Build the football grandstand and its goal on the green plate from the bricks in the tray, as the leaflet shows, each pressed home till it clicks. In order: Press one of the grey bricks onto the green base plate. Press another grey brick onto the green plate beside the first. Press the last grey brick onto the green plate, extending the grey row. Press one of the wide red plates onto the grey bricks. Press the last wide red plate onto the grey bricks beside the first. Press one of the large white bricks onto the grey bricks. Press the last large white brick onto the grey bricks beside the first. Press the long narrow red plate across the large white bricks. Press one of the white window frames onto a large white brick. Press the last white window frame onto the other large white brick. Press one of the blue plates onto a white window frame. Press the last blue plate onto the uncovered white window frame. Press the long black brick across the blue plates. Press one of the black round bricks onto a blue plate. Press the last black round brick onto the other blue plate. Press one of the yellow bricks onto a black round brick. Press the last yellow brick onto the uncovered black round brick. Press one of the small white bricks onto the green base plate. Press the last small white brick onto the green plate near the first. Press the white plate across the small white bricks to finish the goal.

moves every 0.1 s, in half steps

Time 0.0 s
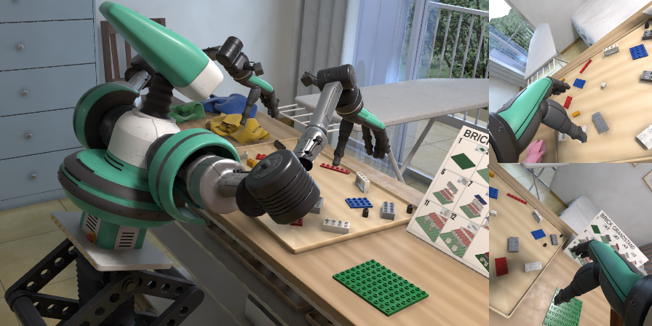C523 R571625555500600499579501561096t515488623i521606624m504606625r487607622l472604602e524604465 L519634642501600500421501439096t515512623i521394624m504394625r487393622l472396602e435611680

hold
L488498502
L472494506500498500500
L447488514500494500500
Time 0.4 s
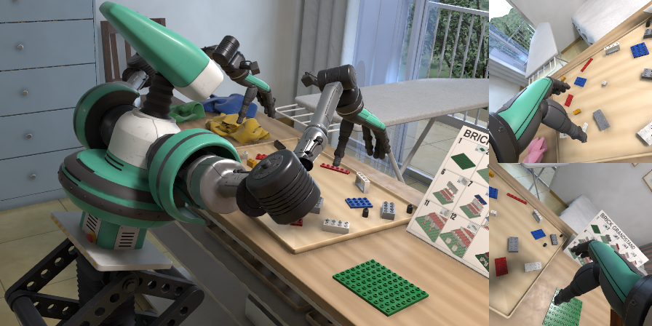C523 R571626555499600499579501561096t515488623i521606624m504606625r487607622l472604602e524604465 L515633643501600500421500438096t515512623i521394624m504394625r487393622l472396602e433611680

L426484520500492500500
L411482524500490500500
L401480527501488502500
L397480529501488502500
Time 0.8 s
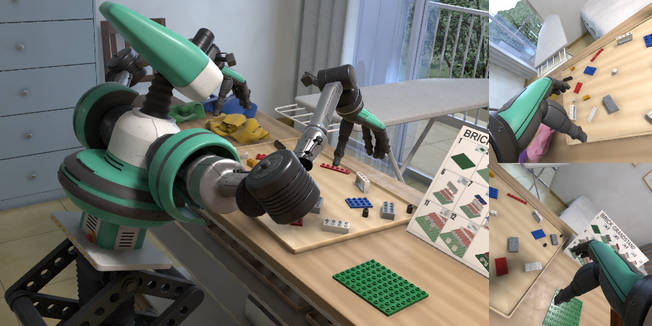C523 R571626555499600499579501561096t515488623i521606624m504606625r487607622l472604602e524604465 L497629649501600500426501433096t515512623i521394624m504394625r487393622l472396602e418613682

L396480530501490502500
L396480530499490503500
L395478528499488503500
L397478527499488503500
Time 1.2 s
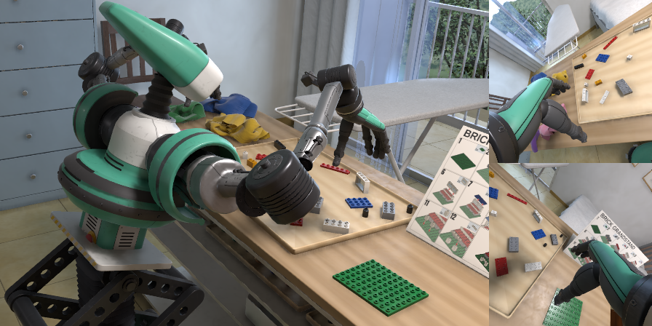C523 R571626555499600499579501561096t515488623i521606624m504606625r487607622l472604602e524604465 L475625655501600500432501427096t515512623i521394624m504394625r487393622l472396602e397617679

L397478527501490502500
L395480528501490502500
L395480528499488503500
L395478528499488503500
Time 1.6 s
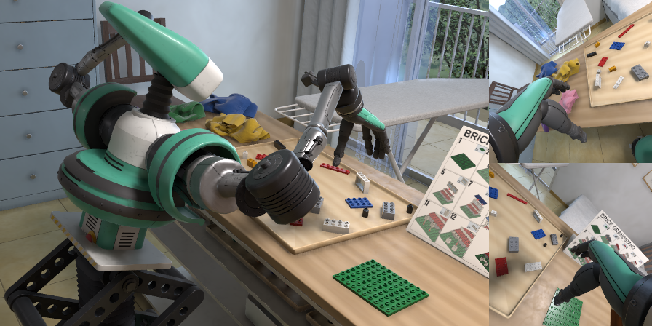C523 R571626555499600499579501561096t515488623i521606624m504606625r487607622l472604602e524604465 L454621661501600500438501422096t515512623i521394624m504394625r487393622l472396602e377623670

L396478530499490503500e436538450
L397478529501490502500e442536445
L397480527501490502500e441530435
L395480528499488503500e439520425
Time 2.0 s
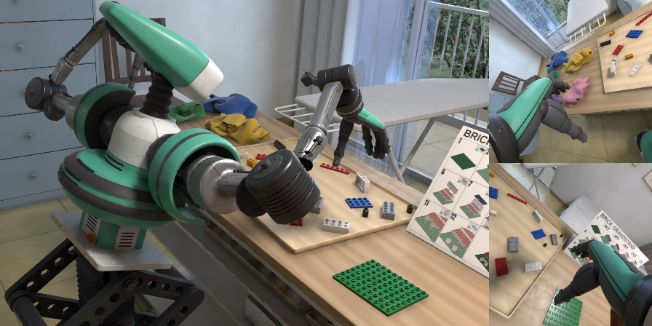C523 R571626555499600499579501561096t515488623i521606624m504606625r487607622l472604602e524604465 L432617667501600500444500417096t515512623i521394624m504394625r487393622l472396602e363631658

L395478528499488503500e444514421
L399478526501490502500e451506418
R500500500 L404482524501490502500e455500410
L417482523500490500500e462488412
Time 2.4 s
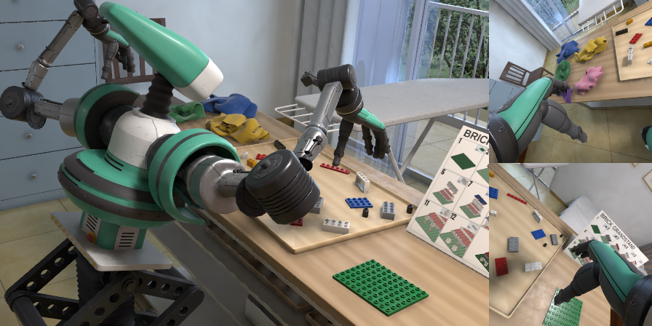C523 R571626555499600499579501561096t515488623i521606624m504606625r487607622l472604602e524604465 L411613673500600500451500413096t515512623i521394624m504394625r487393622l472396602e352633640

L432486518500492500500e471482419
L451488512e481482439
L469494508501496502500e489488459
L482496505e494496479
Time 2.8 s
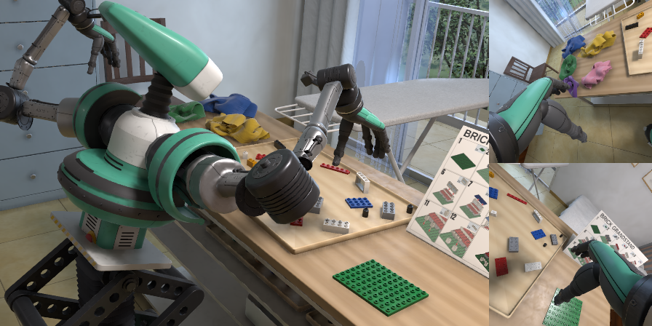C523 R571625555500600499579501561096t515488623i521606624m504606625r487607622l472604602e524604465 L402611675500600500454500411096t515512623i521394624m504394625r487393622l472396602e348629627

Le499498492
hold
hold
hold
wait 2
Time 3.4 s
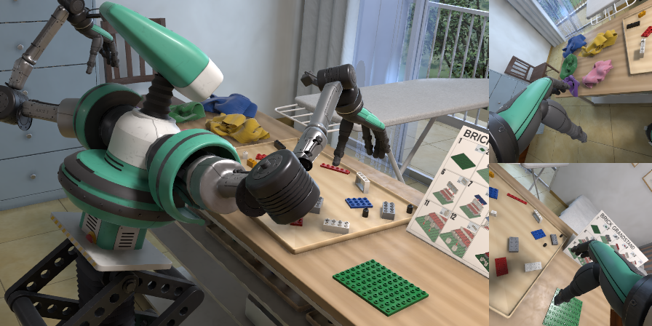C523 R571625555500600499579501561096t515488623i521606624m504606625r487607622l472604602e524604465 L401611675500600500454500411096t515512623i521394624m504394625r487393622l472396602e348629626

R499502503503500503500
R493504509507502508500
R488506518515502516500e501506497
R482508526524504523500e503512497
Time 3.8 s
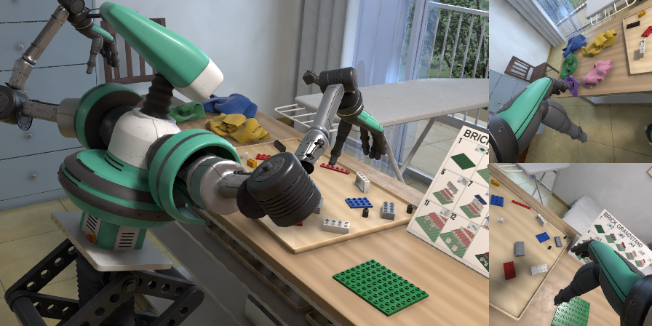C523 R569627558492599507580502560096t515488623i521606624m504606625r487607622l472604602e524605465 L401611675500600500454500411096t515512623i521394624m504394625r487393622l472396602e348629626

R478506536532506533500e507518497
R470504546538508543500e509522496
R466498552545512551500e510526498
R465486559552514562500e512532498
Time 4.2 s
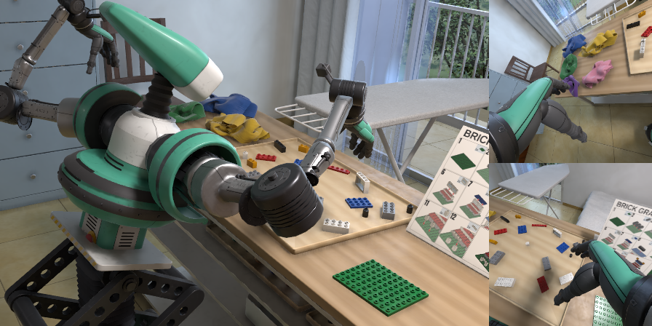C523 R562626569463585537582511556096t515488623i521606624m504606625r487607622l472604602e526609464 L402611675500600500454500411096t515512623i521394624m504394625r487393622l472396602e347629626

R466474562553516572500
R472462562556518584500
R481446561558522594500
R496436557557524604500e521538509
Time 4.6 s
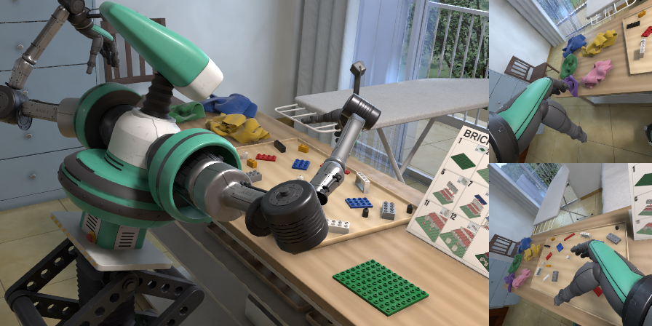C523 R555615584434530569574539555096t515488623i521606624m504606625r487607622l472604602e530617464 L402611675500600500454500411096t515512623i521394624m504394625r487393622l472396602e347629626

R516432552553524617500e527544513
R540434547549522627500e531544518
R563446542544522635500e530538523
R584470540538522642500e533540524
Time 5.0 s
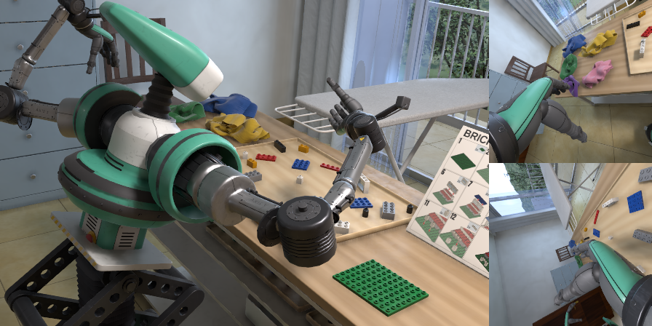C523 R565600594458449575531570564096t515488623i521606624m504606625r487607622l472604602e536626468 L402611675500600500454500411096t515512623i521394624m504394625r487393622l472396602e347629626

R601500540532522649500e533538530 L498500501
R612536545525520653500e536530538
R612576551515520657500e535522540
R598616559508520660500e536518544
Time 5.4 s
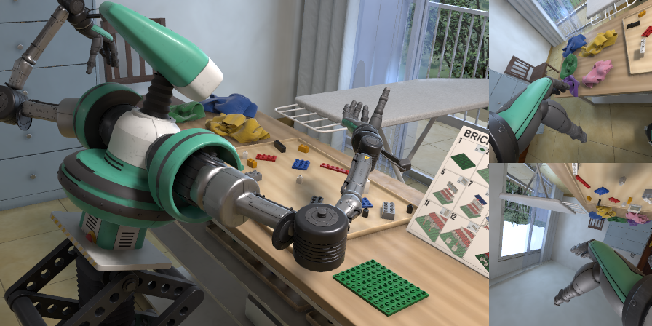C523 R591609603541437565466556576096t515488623i521606624m504606625r487607622l472604602e543633476 L401611675500600500454500411096t515512623i521394624m504394625r487393622l472396602e347629626

R574646557502522660500
R545656549497524658500
R521642533494530652500e527488541
R508616510492538640500e521476533
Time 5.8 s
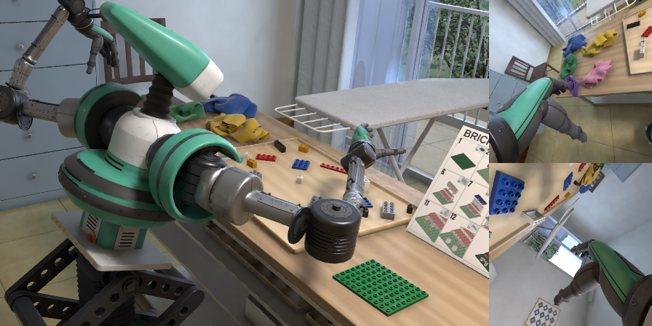C523 R602642612585515551448503585096t515488623i521606624m504606625r487607622l472604602e550634485 L401611675500600500454500411096t515512623i521394624m504394625r487393622l472396602e348629626

R510586481489544622500e514472525
R511568462487544606500e508476516
R513546450487544589500e505474507
R507536446486540576500e501478504
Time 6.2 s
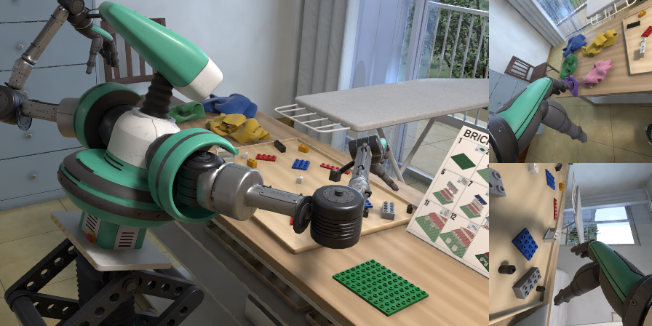C523 R603658602563575522484484597096t515488623i521606624m504606625r487607622l472604602e552629489 L401611675500600500454500411096t515512623i521394624m504394625r487393622l472396602e347629626

R499522447485534568500e501480502
R489508450488528563500e501480502
R481508456489524556500e500484500
R480498465491520549500e497482499
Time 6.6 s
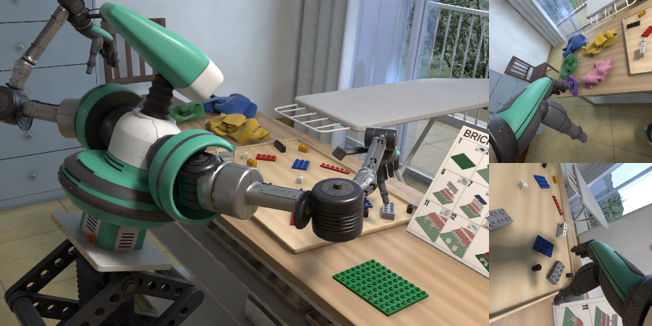C523 R599661592528596506510491599096t515488623i521606624m504606625r487607622l472604602e552625489 L401611675500600500454500411096t515512623i521394624m504394625r487393622l472396602e348629626

R480492469492516542500
R477490474494512534500
R479492480494510530500
R487490488496506523500
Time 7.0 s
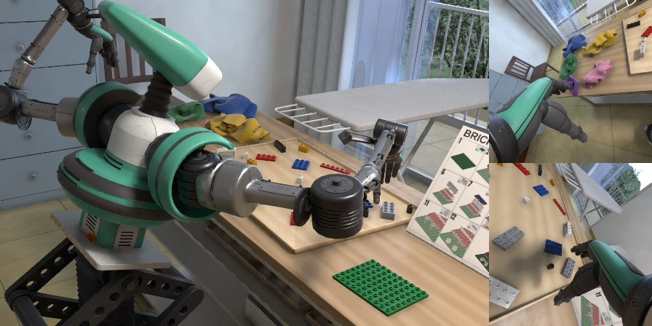C523 R594660587504600501520498598096t515488623i521606624m504606625r487607622l472604602e551623489 L401611675500600500454500411096t515512623i521394624m504394625r487393622l472396602e347629626

R493494492499504513500e500490500
R494496496
hold
R500498500498500501500
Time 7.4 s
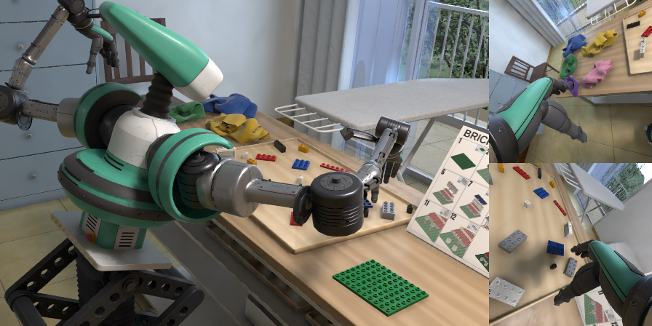C523 R593659586501600500521500598096t515488623i521606624m504606625r487607622l472604602e551622488 L401611675500600500454500411096t515512623i521394624m504394625r487393622l472396602e347629626

hold
R500500500
hold
Ri501500500r500494501l500499501
Ri502500500m501500500r500467498l502482507
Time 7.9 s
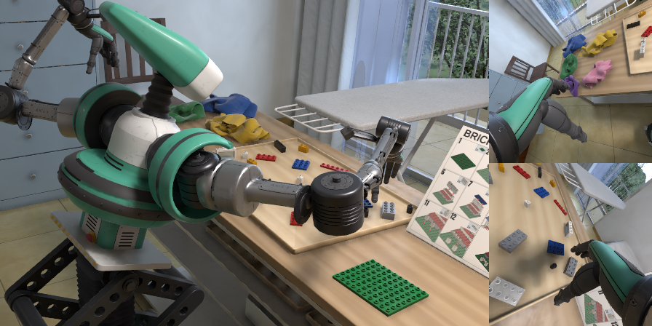C523 R593659586500600499521500598096t515488623i521606624m504606625r488605622l472604602e551622489 L401611675500600500454500411096t515512623i521394624m504394625r487393622l472396602e347629626

Rm502500500r502439474l505451500
Ri502500500r502446453l507438474
Rr505471452l505458454
Rr502495473l503487461
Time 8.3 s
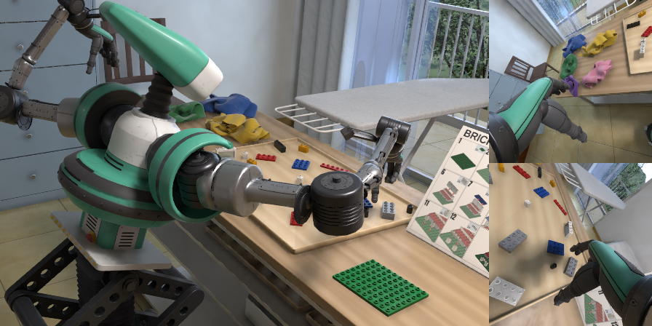C523 R593659586500600500521500598096t515488623i524605624m506606625r490541578l478539580e551622489 L401611675500600500454500411096t515512623i521394624m504394625r487393622l472396602e347629626

Rr500499492l501500483
Rr500500495l501500494
R506500504t500505501i500492501m500495500l501500497
R516500513t500510501m500489500
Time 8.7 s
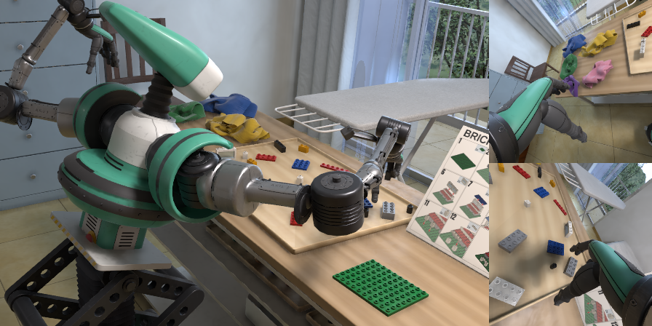C523 R594659586500600500521500598096t515489623i524603625m506605625r490540567l479539561e551622489 L401611675500600500454500411096t515512623i521394624m504394625r487393622l472396602e347629626

R532508526503500501500t500508501i500493500m500489500l500500499
R547526538t500506500i500496500m500495500
R553540542t500504501
R546544536t500512501i500494501m500495500r500500498l500500498
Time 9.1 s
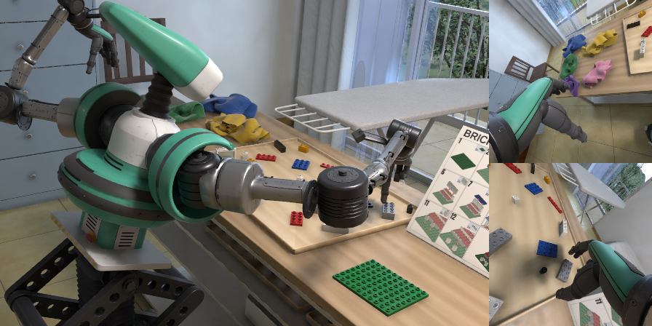C523 R602664593499600500521500598082t515499624i524595625m506596625r490540566l479539560e555623498 L401611675500600500454500411096t515512623i521394624m504394625r487393622l472396602e347629626

R533536526t500501500i500499500m500499500r499500500l500500499
R518528512
R508516505r500500501l500500501
Ri500501500
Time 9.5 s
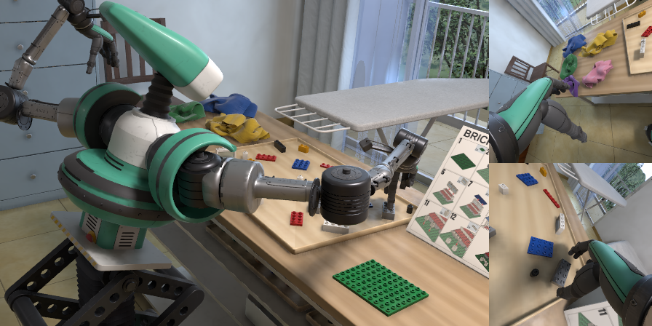C523 R607670597499600500521500598079t515501625i524594625m506594625r490540566l479539559e557624503 L401611675500600500454500411096t515512623i521394624m504394625r487393622l472396602e347629626

hold
R500500500t500499500
hold
R500502500
R498506501
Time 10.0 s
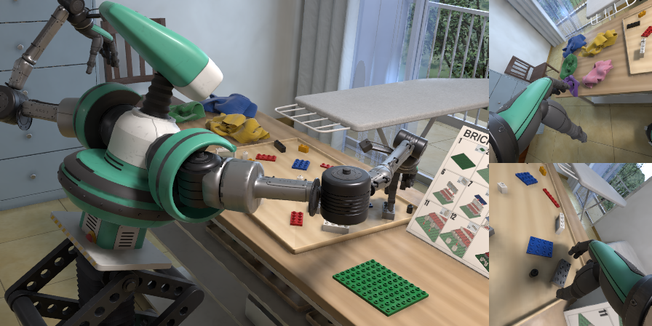C523 R607671597500600501521500598080t515499624i524594626m506594625r490540566l479539560e557625503 L401611675500600500454500411096t515512623i521394624m504394625r487393622l472396602e347629626

R498512501
R498520501
R500522500e500500500
R500522500
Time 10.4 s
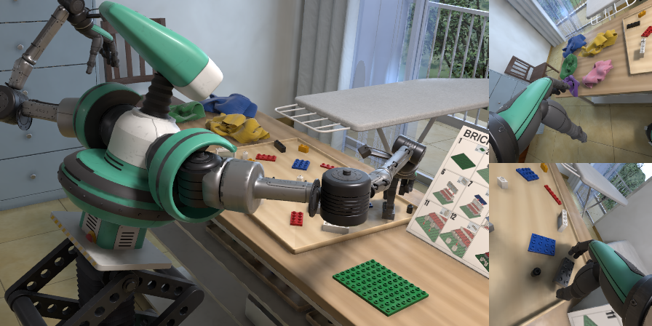C523 R607675597500600500521500598080t515499624i524594626m506594625r490540566l479539560e557625503 L401611675500600500454500411096t515512623i521394624m504394625r487393622l472396602e347629626

R500516500
R500516500
R500508500
hold
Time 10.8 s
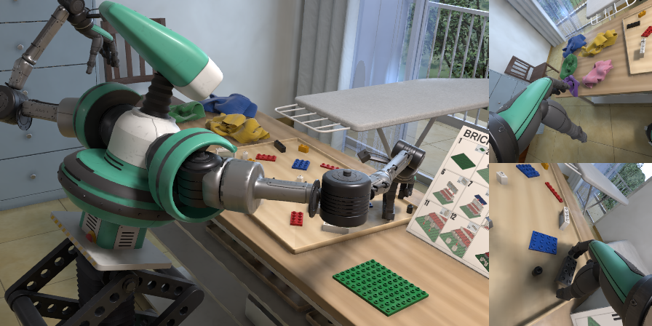C523 R607677597500600500521500598080t515499624i524594626m506594625r490540566l479539560e557626503 L401611675500600500454500411096t515512623i521394624m504394625r487393622l472396602e347629626

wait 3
Rt500505500i500495500m500495500
Rt500510500i500490500m500489500
Rt500511500i500489500m500488500
Rt500511500i500489500m500488500
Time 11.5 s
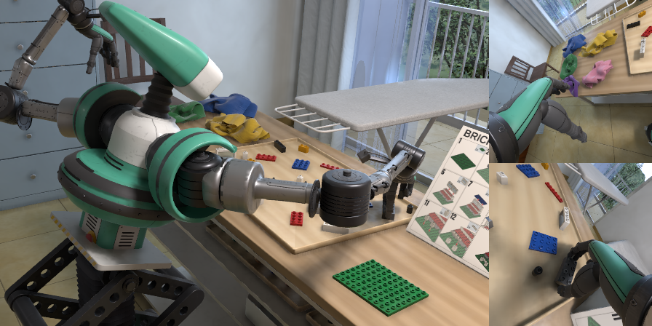C523 R607677597500600500521500598063t515507625i524585626m506585625r490540566l479539560e557626503 L401611675500600500454500411096t515512623i521394624m504394625r487393622l472396602e347629626

Rt500504500i500495500m500495500
Rt500505500i500499500m500499500r500500499
Rt501512500i499497500m500497499r500500497l500500498
Rt501519498i499494499m500493498l501500497
Ri499492499r500500497
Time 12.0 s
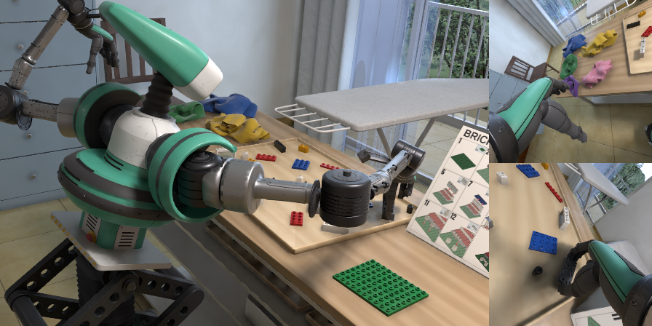C523 R607677597500600500521500598059t515509625i524584626m506583625r490540564l479539558e557626503 L401611675500600500454500411096t515512623i521394624m504394625r487393622l472396602e347629626

Rt500518498i499490499m500490498r500500497l501501497
R500498500r500500497
R500494500r500500497l500500498
R500488500r500500497l500500498
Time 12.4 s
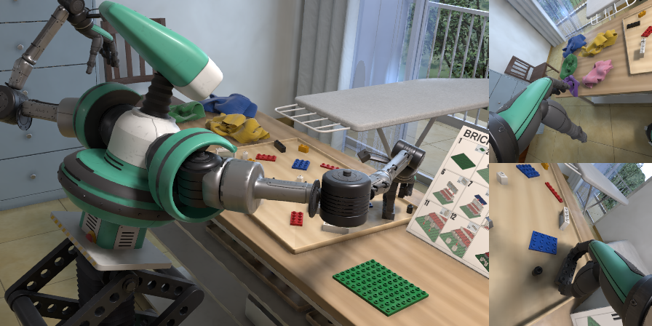C523 R607677597500600500521500598059t515510624i523583625m506583625r490540560l479540555e557626503 L401611675500600500454500411096t515512623i521394624m504394625r487393622l472396602e347629626

R500482500
R500476500r500501498l500501498
R500472500
R499474498
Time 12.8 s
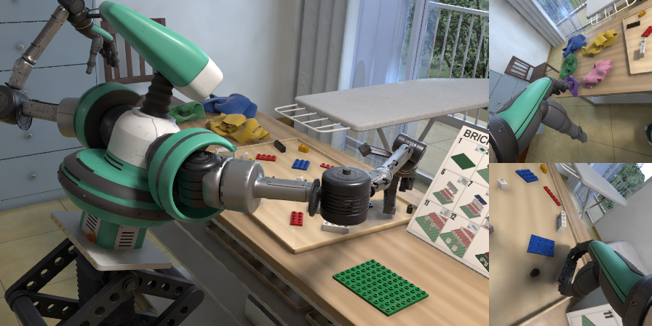C523 R607672597500600501521499598059t515510624i523583625m506583625r491541558l479541552e557625503 L401611675500600500454500411096t515512623i521394624m504394625r487393622l472396602e347629626

R499480498r499501499l500501499
R500486500
R500492500
R500496500498498501500r500501499l500500499
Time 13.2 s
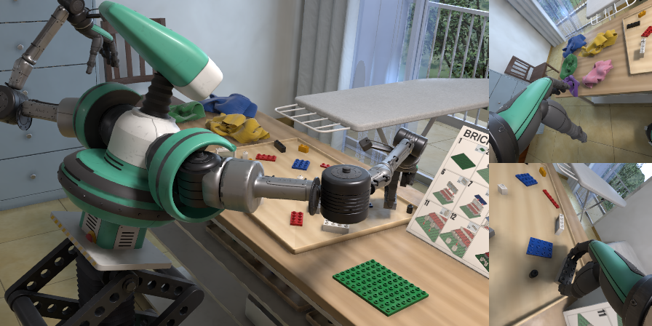C523 R607669597500600501521500598059t515510624i523583625m506583625r490542557l478542552e557624503 L401611675500600500454500411096t515512623i521394624m504394625r487393622l472396602e347629626

hold
R500500500500500500500
R496494495
R492482484500504500500
